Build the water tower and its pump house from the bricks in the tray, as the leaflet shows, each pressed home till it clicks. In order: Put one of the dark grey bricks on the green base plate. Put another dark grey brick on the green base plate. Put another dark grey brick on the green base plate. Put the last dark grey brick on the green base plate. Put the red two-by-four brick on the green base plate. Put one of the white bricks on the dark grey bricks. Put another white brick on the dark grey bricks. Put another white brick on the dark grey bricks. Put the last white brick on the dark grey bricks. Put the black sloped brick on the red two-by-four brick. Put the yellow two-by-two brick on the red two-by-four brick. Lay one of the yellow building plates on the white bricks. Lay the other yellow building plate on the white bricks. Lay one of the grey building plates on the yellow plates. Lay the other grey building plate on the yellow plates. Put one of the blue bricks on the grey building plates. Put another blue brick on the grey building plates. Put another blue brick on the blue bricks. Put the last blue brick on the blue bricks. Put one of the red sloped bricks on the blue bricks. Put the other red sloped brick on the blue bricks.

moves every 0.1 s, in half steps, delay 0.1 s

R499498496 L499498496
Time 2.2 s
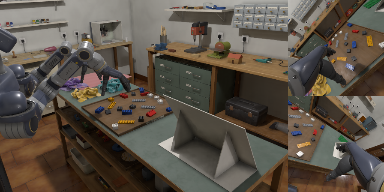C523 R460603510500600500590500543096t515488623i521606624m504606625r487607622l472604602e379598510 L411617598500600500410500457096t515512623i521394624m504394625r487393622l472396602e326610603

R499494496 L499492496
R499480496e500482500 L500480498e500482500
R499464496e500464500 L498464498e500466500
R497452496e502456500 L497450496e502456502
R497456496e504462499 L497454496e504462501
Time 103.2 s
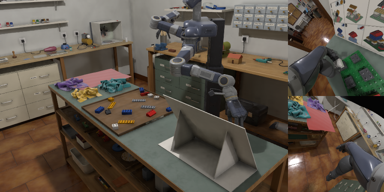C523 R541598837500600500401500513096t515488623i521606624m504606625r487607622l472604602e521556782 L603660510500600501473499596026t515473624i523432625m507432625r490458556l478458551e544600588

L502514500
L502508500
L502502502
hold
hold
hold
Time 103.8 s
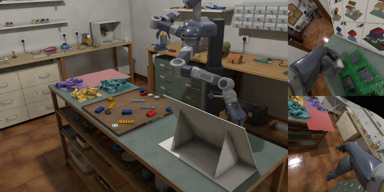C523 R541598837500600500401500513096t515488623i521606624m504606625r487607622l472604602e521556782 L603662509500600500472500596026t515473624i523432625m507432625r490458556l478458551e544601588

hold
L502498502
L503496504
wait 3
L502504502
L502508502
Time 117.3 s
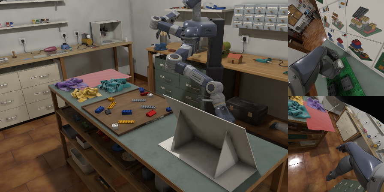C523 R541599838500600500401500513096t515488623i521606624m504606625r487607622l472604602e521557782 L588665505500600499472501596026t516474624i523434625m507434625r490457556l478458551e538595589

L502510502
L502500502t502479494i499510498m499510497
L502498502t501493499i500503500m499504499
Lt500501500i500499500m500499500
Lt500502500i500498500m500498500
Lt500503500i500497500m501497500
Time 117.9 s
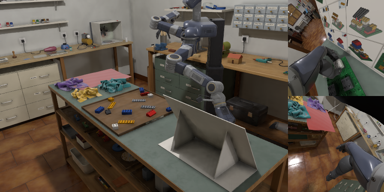C523 R541598837500600500401500513096t515488623i521606624m504606625r487607622l472604602e521557782 L588665505500600500472500596029t516476624i524432625m507432625r490457556l478458551e538594589

Lt500504500i500496500m500496500
Li500496500m500495500r500502504l500502503
Lr500501504l500501503
L500494502i500498500r500502507l501502506
L496476511l501501503
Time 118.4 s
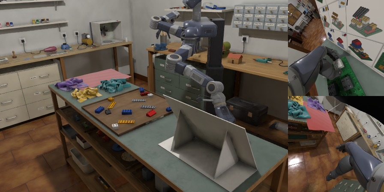C523 R541598837500600500401500513096t515488623i521606624m504606625r487607622l472604602e521557782 L588665505500600501472500596039t516480624i524427625m507426625r490459559l478459553e537594589

L488456525t499501500i500499500m499499500r500500504
L470456557r500500502l500500502e443468533
L453468586500498500500r500500502e421470556
L441484607500496500500r500500502e410480576
L436496616500496500500r500500502l500500502e411484590
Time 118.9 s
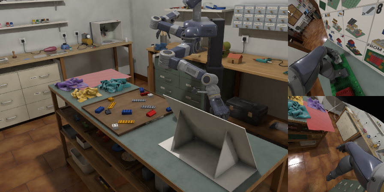C523 R541598837500600500401500513096t515488623i521606624m504606625r487607622l472604602e521557782 L580656519500600500471500596040t515481624i524426625m506425625r490459565l478460558e521587601

L436500616e419486599
L438500615502496502500e432486602
L438500615l501501501e438484613
L439502617502496500500e446482624
L437502618502496500500e460476634
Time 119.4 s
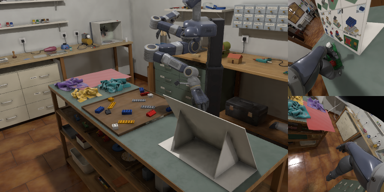C523 R541599837500600500401500513096t515488623i521606624m504606625r487607622l472604602e521557782 L562656550500600499468501595041t515481624i524426625m506425625r490459566l478461560e502584631

L436500616502494500500e474466641
L436500616e490448642
L438500613502496502500e506430639
L442502604502496502500e524420618
L449502595502496500500e537404591
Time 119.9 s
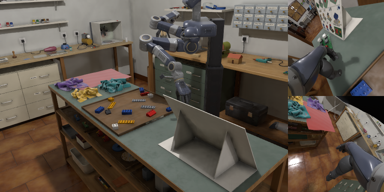C523 R541599837500600500401500513096t515488623i521606624m504606625r487607622l472604602e521557782 L545656582500600500464500593041t515481624i524426625m506425625r490459566l479461560e501569668

L451502586e543430586
L452502580500498502500e546494615
L456502578500496502500e555538640
L451500586e578554644
L443500600502496500500e601552638
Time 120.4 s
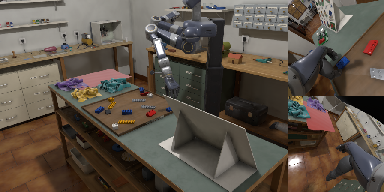C523 R541598837500600500401500513096t515488623i521606624m504606625r487607622l472604602e521557782 L531656605500600500462500592041t515481624i524426625m506425625r490459566l479461560e517567701

L439500609502494500500e611544615
L437500611500494500500e608530588
L437500611e592520558
L436502612502496500500e572510539
L440504603
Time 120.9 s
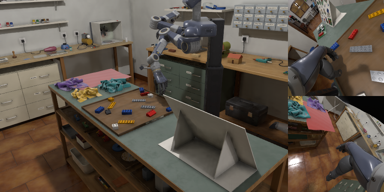C523 R541599838500600500401500513096t515488623i521606624m504606625r487607622l472604602e521557782 L514656635500600499459501591041t515481624i524426625m506425625r490459566l479461560e544575723

L449506587502496502500
L461510564
L474514544e500502500
L486512523e493498497
Le493502497
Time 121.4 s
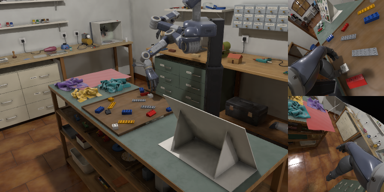C523 R541599838500600500401500513096t515488623i521606624m504606625r487607622l472604602e521556782 L503658654500600499457501590041t515481624i524426625m506425625r490459566l479461560e549578725

L502502498502500500500
hold
L502500498
hold
hold
L499500496
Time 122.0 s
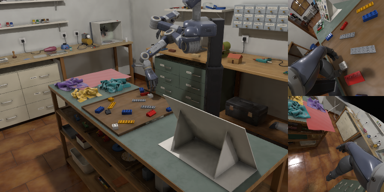C523 R541599838500600500401500513096t515488623i521606624m504606625r487607622l472604602e521556782 L503659655500600500457500590041t515481624i524426625m506425625r490459566l479461560e549578725

hold
L501500496
hold
hold
L502524498
L502548498
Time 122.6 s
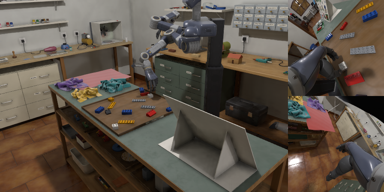C523 R541599838500600500401500513096t515488623i521606624m504606625r487607622l472604602e521556782 L503661654500600500457500590041t515481624i524426625m506425625r490459566l479461560e548579725

L502550498
L502540498t500496500i500504500m500504500e489518496
L502522498i500505500m500505500e489504496
Lt500496500i500505500e496500499
Lt500496500i500505500m500505500
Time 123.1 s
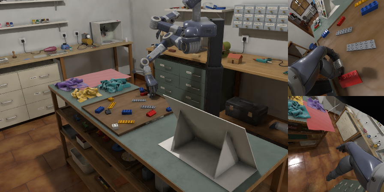C523 R541599837500600500401500513096t515488623i521606624m504606625r487607622l472604602e521557782 L503670654500600500457500590032t515478624i524431625m506430625r490459566l479461560e546584724

Li500505500m500505500
Lt500500501i500506500m500505500
Lt501496499i499503499m500501499l500500499
Lt502483496i499506498m500505498r500500497l500500498
Lt503472491i498510496m500509496l501500497
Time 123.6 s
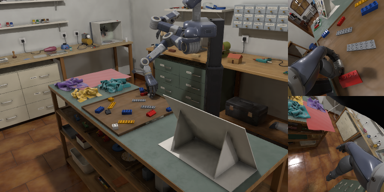C523 R541599837500600500401500513096t515488623i521606624m504606625r487607622l472604602e521557782 L503669654500600500457500590028t515476624i524434625m506433625r490459566l479461559e546584724

Lt503472491i498513496m500512496r500500497
L502496498t503472491i498515495m499513495r500500497l501499497
L503472495t502473491r500500497
L510446488502496500500r500500497l500500498
L529436462502488500500r500500497l500500498
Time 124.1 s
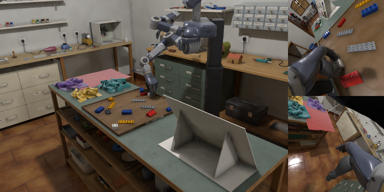C523 R541599838500600500401500513096t515488623i521606624m504606625r487607622l472604602e521557782 L503664654500600500456500590026t515474624i523434625m506433625r490460561l479460555e547581724

L552440431500480500500e480464490
L570462406500474500500r500499497l500499498e455474478
L578486394500470500500e435488469
L581498391500468500500e421502458
L581498391500468500500r500499498l500499499e410510442
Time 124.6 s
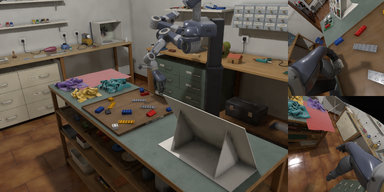C523 R541599837500600500401500513096t515488623i521606624m504606625r487607622l472604602e521557782 L521655629500600501435499576026t515474624i523434625m506433625r490459558l479460552e533575717

L583500391498466500500e399512417
L583500389498464500500e395516398
L583500389500464498500r500499499l500499499e397516375
L583500389500464498500e410520356
L581500391498462500500e430520342
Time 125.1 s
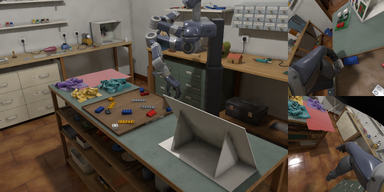C523 R541598838500600500401500513096t515488623i521606624m504606625r487607622l472604602e521556782 L543655600500600501414499551026t515474624i523434625m506433625r490458556l478458551e506578686

L583500391498462500500e449524339
L583498391498462500500e471524333
L583500391498462500500e495526330
L583500391500462500500e513526339
L584500393500464498500e534526343
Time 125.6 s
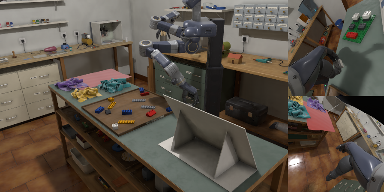C523 R541598837500600500401500513096t515488623i521606624m504606625r487607622l472604602e521557782 L565655570500600501401499517026t515474624i523434625m506433625r490457556l478458551e500585640

L584500393498464498500e550526354
L584498393498466500500e566520362
L584498393498468500500e582520371
L582500395498470500500e594520383
L577502402498474500500e601514398
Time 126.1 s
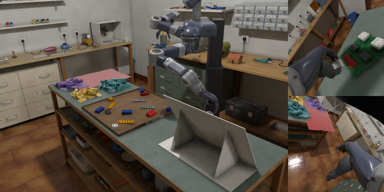C523 R541598837500600500401500513096t515488623i521606624m504606625r487607622l472604602e521556782 L587655541500600501401500485026t515474624i523434625m506433625r490457556l478458551e520590603

L569506412498478500500e604510413
L551510434498484500500
L535516457498490500500
L516520479
L505520493
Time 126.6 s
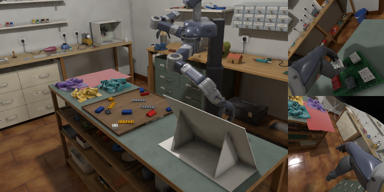C523 R541598837500600500401500513096t515488623i521606624m504606625r487607622l472604602e521557782 L599659525500600501404500472026t515474624i523434625m506433625r490457556l478458551e540594588

L500518500
L500514502
hold
L502502502
hold
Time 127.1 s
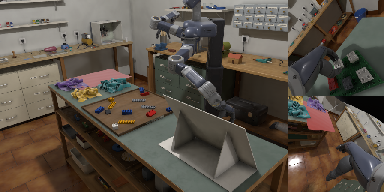C523 R541598837500600500401500513096t515488623i521606624m504606625r487607622l472604602e521557782 L599662525500600500404500472026t515474624i523434625m506433625r490457556l478458551e541596588

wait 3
L503498504
hold
hold
L502498502
hold
hold
L500500502500498500500
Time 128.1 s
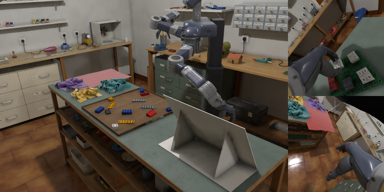C523 R541598837500600500401500513096t515488623i521606624m504606625r487607622l472604602e521557782 L599662525500600500404500472026t515474624i523434625m506433625r490457556l478458551e541596588

L500504502500496500500
L502506502
L502508502
L502512502
L502516502
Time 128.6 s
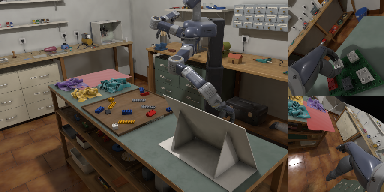C523 R541598837500600500401500513096t515488623i521606624m504606625r487607622l472604602e521557782 L599664525500600500404500471026t515474624i523434625m506433625r490457556l478458551e541597588

L502520502
L502524502
L502520502
hold
hold
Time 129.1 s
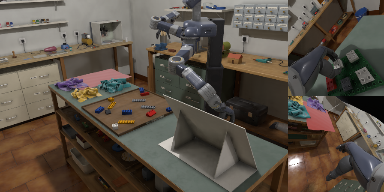C523 R541599838500600500401500513096t515488623i521606624m504606625r487607622l472604602e521557782 L599665525501600499404500471026t514475624i523435625m506434624r490457556l478458551e542598588

L500508502e498496500
L500500502t502479494i499511497m500509497e498492498
L502500502t501493498i500504499m500503499e498492498
Lt500501500i500499500m500499500e498498500
Lt500502500i500498500m500498500
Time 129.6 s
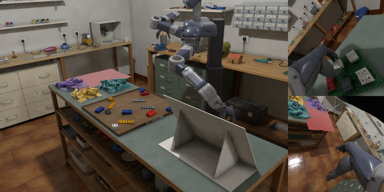C523 R541598837500600500401500513096t515488623i521606624m504606625r487607622l472604602e521557782 L599665525500600500404500470028t514477624i524434625m506433625r490457556l478458551e542596588

L500500502t500503500i500497500m500497500
Lt500503500i500496500m500496500
Lt500503500i500495500m500495500r500500503l501502503
Lr500501503l500501503
L502494502r500502507l501502506
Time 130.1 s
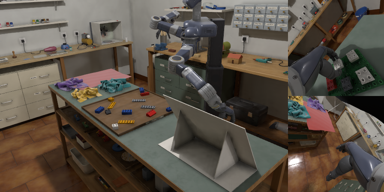C523 R541598837500600500401500513096t515488623i521606624m504606625r487607622l472604602e521557782 L599665525500600500404500471038t514480624i524428625m506427625r490458558l478459553e541597588

L495474507500502500500t501500500i500499500r500501504l500501504
L484456513500508500500i500499500m501499500
L457458530500522500500i500499500r500500502l500500502
L432470547500536500500e399476568
L414482563500548500500r500500502e389474590
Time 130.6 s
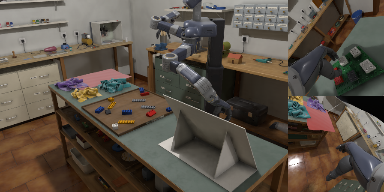C523 R541598837500600500401500513096t515488623i521606624m504606625r487607622l472604602e521557782 L590657531500600500401500486040t515480624i524426625m507426625r490459563l478460558e526592597

L407492568500556500500r500500502l501500501e394476607
L409498568500560500500
L413498565500562500500l500500501
L416498563502562500500r500501501e445462608
L416498561502560500500e459454605
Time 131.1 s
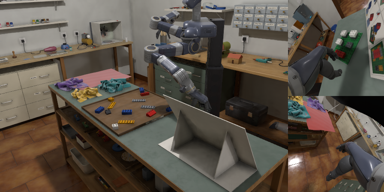C523 R541598837500600500401500513096t515488623i521606624m504606625r487607622l472604602e521557782 L565656549500600500409500542040t515480624i524426625m507426625r490459565l478460559e504584627

L414500553500560500500e471454597
L415500546500562500500e483450585
L414498541500562500500e494440568
L413500535502560500500e503432550
L411500527502560500500
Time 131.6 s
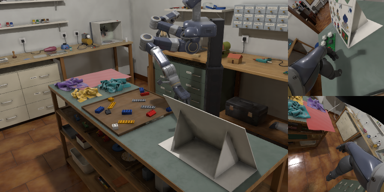C523 R541599837500600500401500513096t515488623i521606624m504606625r487607622l472604602e521557782 L540656561500600500447500584040t515480624i524426625m507426625r490460566l478460559e500569647

L410500521500562502500e517434513
L409500515500562502500e512456512
L408500509500562500500e499500527
L407500501500562500500e488534533
L404500496500562500500e488540521
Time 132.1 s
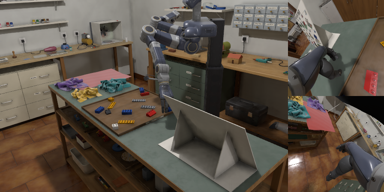C523 R541598837500600500401500513096t515488623i521606624m504606625r487607622l472604602e521557782 L515656565500600500501500600040t515480624i524426625m507426625r490460566l478460559e501563653

L404500489500562502500e492532500
L405500483500562502500e493528487
L406498475500562500500e496526468
L403498471500562500500e498522458
L402498467500562502500e501524443
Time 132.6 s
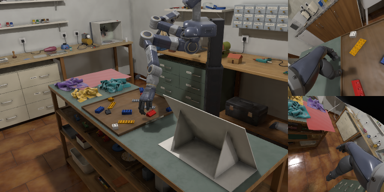C523 R541598837500600500401500513096t515488623i521606624m504606625r487607622l472604602e521557782 L488656560501600500556500583040t515480624i524426625m507426625r490460566l478460559e500570648

L398498464500562502500e506526432
L395500463500562502500e512528422
L393500463500558502500e517538417
L402502465500550502500e523546416
L417506469498542502500e530546419
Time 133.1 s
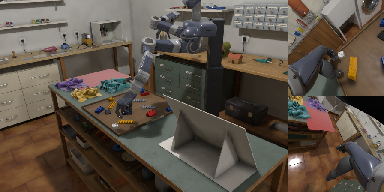C523 R541598837500600500401500513096t515488623i521606624m504606625r487607622l472604602e521556782 L459656551500600501591500541040t515480624i524426625m507426625r490460566l478460559e504579628

L443510478498528500500e528542434
L467512486500516500500e526532452
L485508495
hold
hold
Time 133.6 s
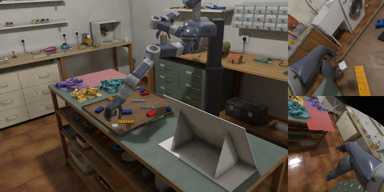C523 R541598837500600500401500513096t515488623i521606624m504606625r487607622l472604602e521557782 L449659547500600500596499527040t515480624i524426625m507426625r490460566l478460559e509586617

hold
L493500497498500511500
L484502493495500519500
L482506493494500522500
L483512495494500522500
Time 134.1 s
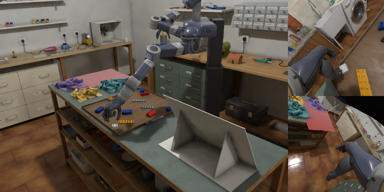C523 R541598837500600500401500513096t515488623i521606624m504606625r487607622l472604602e521557782 L446659546489599498596511526040t515480624i524426625m507426625r490460566l478460559e509586617

L487522496495500515500
L493528497496500509500
L498522500
L502512502
L509504506
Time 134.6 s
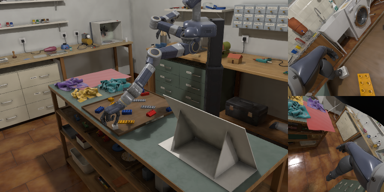C523 R541598837500600500401500513096t515488623i521606624m504606625r487607622l472604602e521557782 L443665545482598495595519526039t515480624i524426625m507426625r490460566l478460559e510590615

L516500511
L517500515t500502501m500500501
L517500515
L514500510t500503501
L509500504t500504501
